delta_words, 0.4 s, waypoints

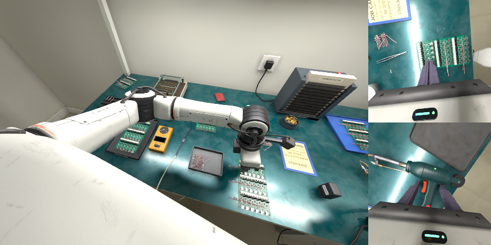R 646 498 24, 9 100 0, 10 -1 -100, 68. L 231 496 196, 24 97 -6, -24 0 -97, 1. Base. Head 27 50. Camera 519, 0 76 64, 100 0 0

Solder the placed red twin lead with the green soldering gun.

R left 1 up 14 L down 1 tipaway 0 open 1 B500500500 E499500
